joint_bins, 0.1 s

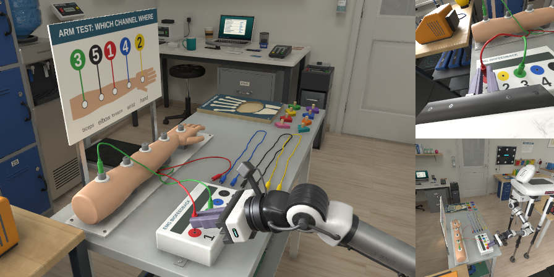R joints -114 60 78 110 109 44 6, 671 432 87, 91 12 -40, 13 -99 1, 10. Torso joints 559. Base. Camera 349 920 540, 48 -77 -42, -85 -53 0

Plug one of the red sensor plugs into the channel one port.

128 127 129 127 129 127 129 0 128 128 128 128
